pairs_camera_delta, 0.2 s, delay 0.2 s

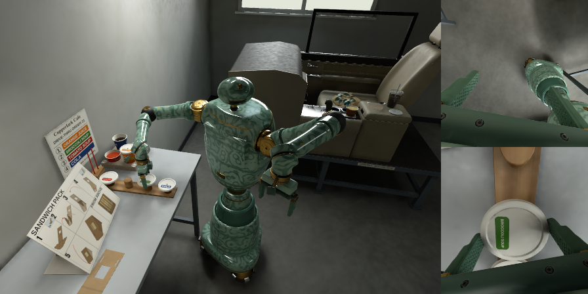R -409 177 1446, 0 82 58, -10 -57 81, 100. L 194 199 928, 0 81 58, -73 -40 55, 110. Base. Camera 1072, 1 -81 -58

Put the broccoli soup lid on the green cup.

R: position x=-19 y=-86 z=+1 rotation rx=+0.2 ry=-3.6 rz=-2.4 grip=-3 | L: position x=+0 y=+0 z=+0 | base forward=+0 left=+0 turn_left=+0.0
